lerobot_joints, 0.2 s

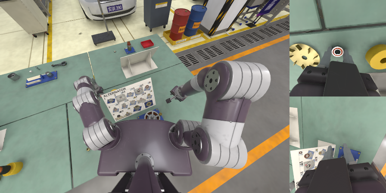R joints 6 -18 56 121 -28 -1 68, 348 -219 279, 36 -4 -93, -68 -70 -24, 35. L joints 32 83 15 44 0 38 -23, 492 457 20, 0 0 -100, 14 -99 0, 40. Torso joints 850. Base. Head 0 62. Camera 7 1 907, 47 0 -88, 0 -100 0
{"right_j1.pos": 6.3, "right_j2.pos": -17.7, "right_j3.pos": 56.1, "right_j4.pos": 120.6, "right_j5.pos": -28.1, "right_j6.pos": -0.6, "right_j7.pos": 68.1, "right_grip.pos": 38, "left_j1.pos": 31.7, "left_j2.pos": 83.4, "left_j3.pos": 14.6, "left_j4.pos": 43.5, "left_j5.pos": -0.2, "left_j6.pos": 38.3, "left_j7.pos": -23.3, "left_grip.pos": 43, "t1.pos": 849.8, "forward.pos": 0.0, "left.pos": 0.0, "turn_left.pos": 0.0, "pan.pos": 0.1, "tilt.pos": 61.9}

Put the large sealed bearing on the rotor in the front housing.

{"right_j1.pos": 6.3, "right_j2.pos": -17.7, "right_j3.pos": 56.1, "right_j4.pos": 120.6, "right_j5.pos": -28.1, "right_j6.pos": -0.6, "right_j7.pos": 68.1, "right_grip.pos": 38, "left_j1.pos": 31.7, "left_j2.pos": 83.7, "left_j3.pos": 14.3, "left_j4.pos": 43.2, "left_j5.pos": -0.2, "left_j6.pos": 38.6, "left_j7.pos": -23.2, "left_grip.pos": 8, "t1.pos": 849.8, "forward.pos": 0.1, "left.pos": 0.0, "turn_left.pos": 0.0, "pan.pos": 0.0, "tilt.pos": 61.9}
